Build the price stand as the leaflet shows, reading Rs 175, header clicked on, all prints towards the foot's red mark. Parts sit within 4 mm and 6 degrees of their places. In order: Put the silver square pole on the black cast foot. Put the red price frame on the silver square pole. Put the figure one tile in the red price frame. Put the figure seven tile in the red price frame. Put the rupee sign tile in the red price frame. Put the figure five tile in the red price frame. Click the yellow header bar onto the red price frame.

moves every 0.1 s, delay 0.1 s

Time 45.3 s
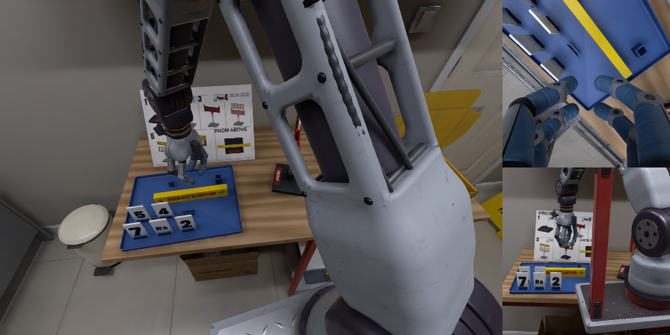C548 R454625357500600501547499588018t518483647i518517646m482517647r482483647e496491311 E483547

R453516476500479500500
R453516475499479500500
R453516475499480500500
R453516475500480501500
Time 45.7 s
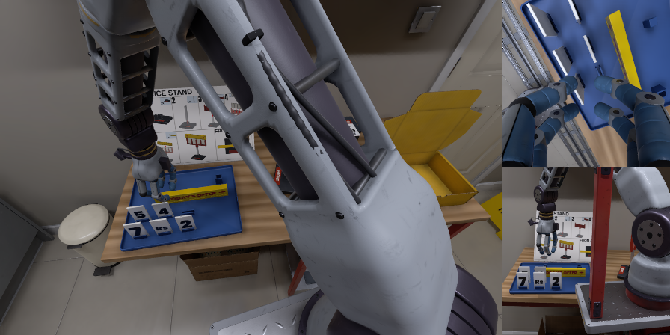C548 R434631347500600500519500598018t518483647i518517646m482517647r482483647e483497308 E483547

R453516476500480501500
R457515478500481501500
R463515481499484500500
R474515485500488500500
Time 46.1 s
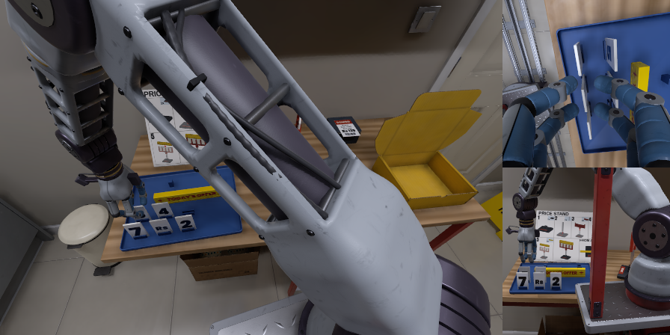C548 R415638338500600500491500600018t518483647i518517646m482517647r482483647e470505304 E483547

R486516492500494501500
R495513497500498501500
R499508500
hold
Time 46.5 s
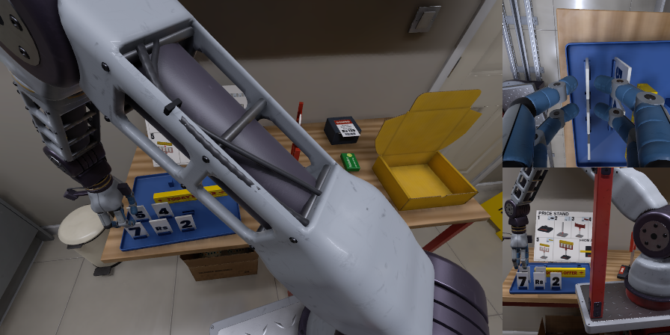C548 R410644335500600500483500599018t518483647i518517646m482517647r482483647e464511303 E483547

hold
R500506500t500502500i500499501m500498500r500502500
R500513501t500503499i500498500m500497499r500503499
R500519501t500506498i500493498m500492497r500508497
R501520501t500501500i500499500m500499500r500501500
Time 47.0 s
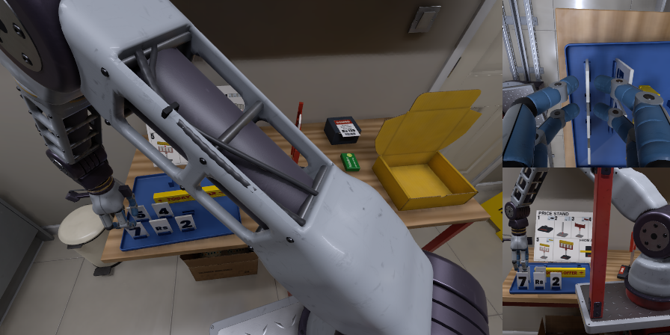C548 R410646335500600500483500599015t518485647i518516647m482515647r482484647e463513304 E483547

R500517500t500498501
R500513500t500497501i500502501
R500507500
R500503500m500501500
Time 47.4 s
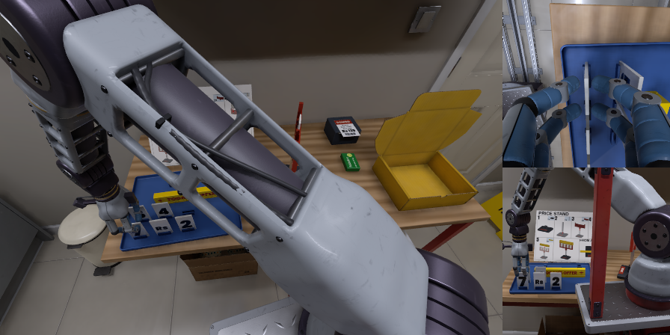C548 R410653335500600500483500599013t518485647i518515646m482514646r482486646e461517305 E483547

hold
hold
Rt500504500i500497500m500497500r500503500
Rt500505500i500495500m500496500r500505500
Rt500505500m500495500r500505500
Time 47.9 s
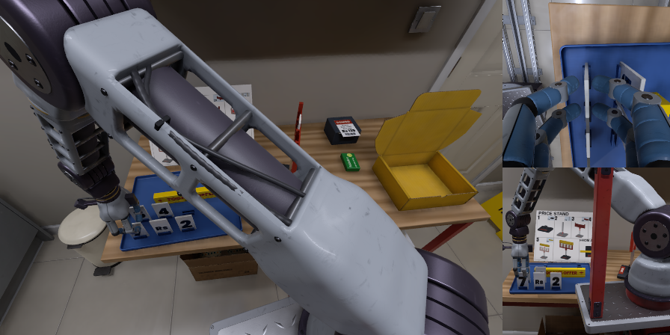C548 R410654335500600500483500599013t518486647i518514647m482514646r482486647e460518306 E483547

Rt500505500i500495500m500495500r500505500
Rt500505500i500495500m500495500r500505500
Rt500501500i500499500m500499500r500505500
Rt500510495i500485493m500485493r500515493
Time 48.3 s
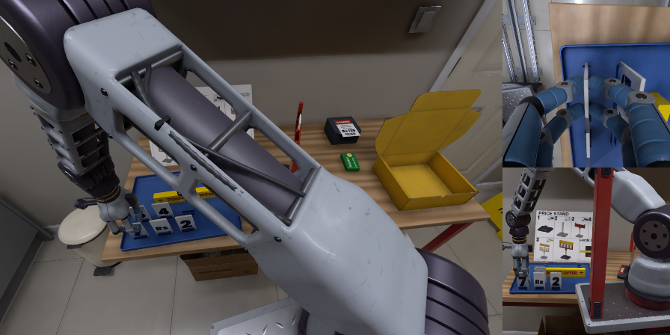C548 R410654335500600500483500599002t518491647i518510647m482510647r482491647e460518306 E483547

Rt500520488i500471482m500471482r500528482
Rt500528482i500461472m500461472r500537472
Rt500526483
R500498500i500463474
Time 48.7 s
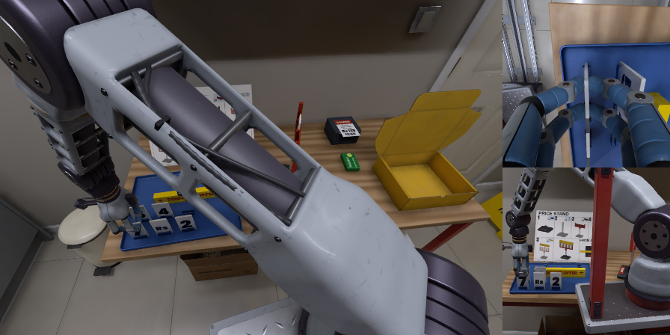C548 R410654335500600500483500599000t518494646i518508646m482508646r482494646e460518306 E483547

R500494500m500463474r500535475
R500489500t500525484
R500486500
R500481500
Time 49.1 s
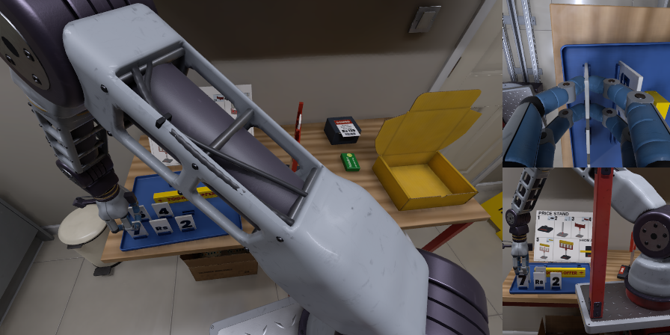C548 R410652335500600500483500599000t518494645i518508646m482508646r482494646e461516305 E483547

R500477500
R504471502500502500500
R511464505500505500500
R523462510500510500500
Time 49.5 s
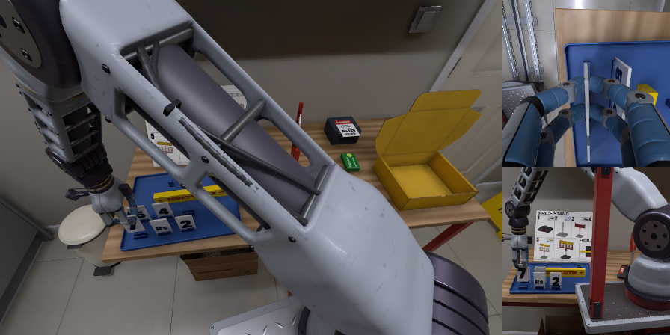C548 R411643335500600500484500599000t518494646i518508646m482508646r482494646e465510303 E483547

R535467515500516500500
R544474519500520499500
R548478520500522499500
R549479521500522500500
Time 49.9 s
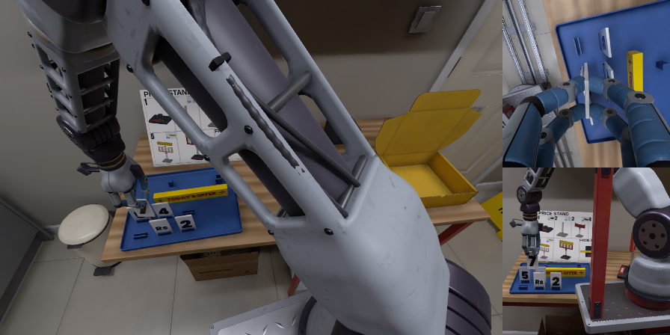C548 R424629341499600501504499600000t518494645i518508646m482508646r482494646e477498303 E483547

R549479521500522500500
R549479521500522499500
R549479521500522499500
R549479521500521499500
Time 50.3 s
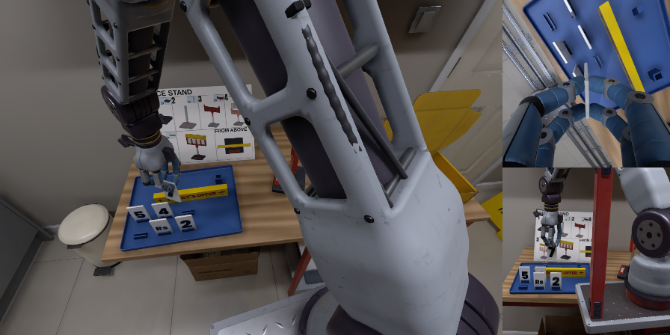C548 R444620349499600501535500594000t518494645i518508646m482508646r482494646e491489305 E483547

R549479520500521499500
R549479520500522499500
R550479521500522499500
R549479521500522499500
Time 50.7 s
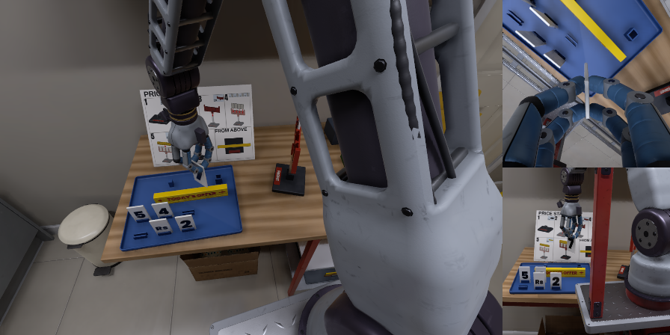C548 R465612358500600501562500578000t518494645i518508646m482508646r482494646e505483304 E483547

R549479521500521499500
R549479521500521499500
R549479521500522499500
R549479521501522499500
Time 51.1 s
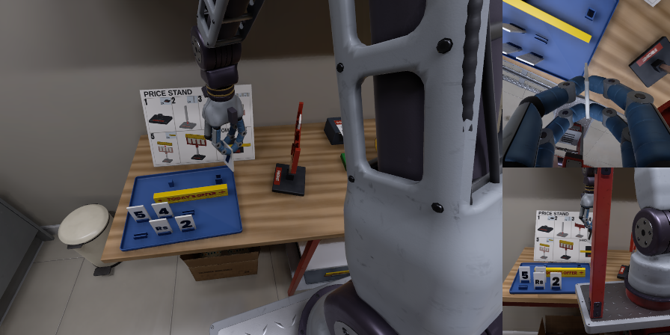C548 R485603366500600500583499555000t518494645i518508646m482508646r482494646e517478303 E483547

R549479521501522499500
R549479521500522499500
R549479521500521499500
R549480521500521499500
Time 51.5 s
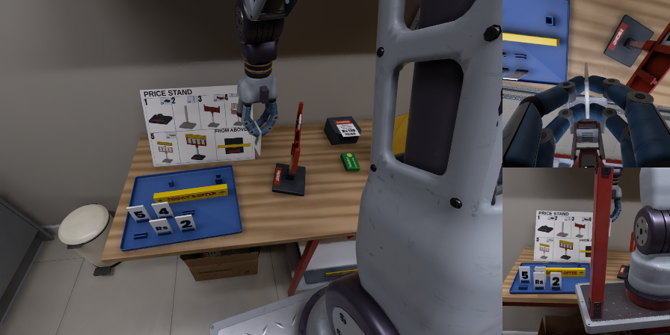C548 R505594375501600501596499526000t518494645i518508646m482508646r482494646e526476301 E483547

R548480521500521499500
R545481519500520499500
R540483517500518499500
R531491513500514499500
